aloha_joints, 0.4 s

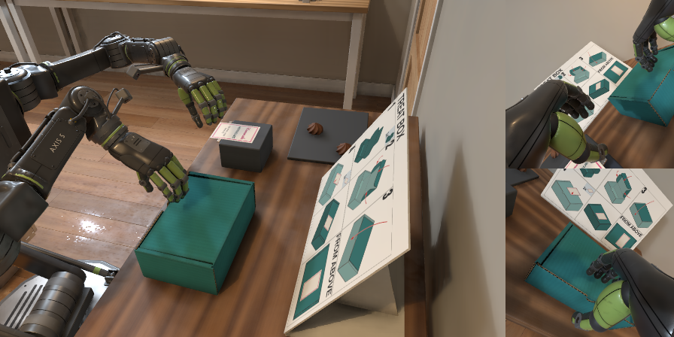R joints 99 25 -80 108 57 -102 87, 507 -64 106, 12 -3 -99, 97 -20 12, 63, tips 15 8 124, 21 85 125, 4 88 125, -12 86 122, -28 86 109. L joints 89 57 -74 104 94 -34 -2, 560 133 149, 38 -39 -84, -56 62 -54, 52, tips 15 -7 124, 21 -78 125, 4 -70 125, -12 -78 122, -27 -83 110. Torso joints 225. Base. Camera 770 -661 636, -10 78 -62, 99 9 -5
[1.546, 1.000, -1.296, 1.806, 1.640, -0.601, -0.039, 0.54, 0.015, -0.007, 0.124, 0.021, -0.078, 0.125, 0.004, -0.070, 0.125, -0.012, -0.078, 0.122, -0.027, -0.083, 0.110, 1.727, 0.442, -1.403, 1.887, 0.999, -1.775, 1.523, 0.66, 0.015, 0.008, 0.124, 0.021, 0.085, 0.125, 0.004, 0.088, 0.125, -0.012, 0.086, 0.122, -0.028, 0.086, 0.109, 0.225, 0.000, 0.000, 0.000]

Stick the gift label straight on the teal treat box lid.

[1.443, 1.194, -1.268, 2.025, 1.099, -0.434, 0.581, 0.35, 0.015, -0.018, 0.124, 0.021, -0.070, 0.125, 0.004, -0.068, 0.125, -0.012, -0.069, 0.122, -0.027, -0.071, 0.109, 1.769, 0.422, -1.338, 1.781, 1.113, -1.805, 1.436, 0.31, 0.015, 0.024, 0.125, 0.021, 0.065, 0.125, 0.004, 0.068, 0.125, -0.012, 0.067, 0.122, -0.028, 0.067, 0.109, 0.225, 0.000, 0.000, 0.000]
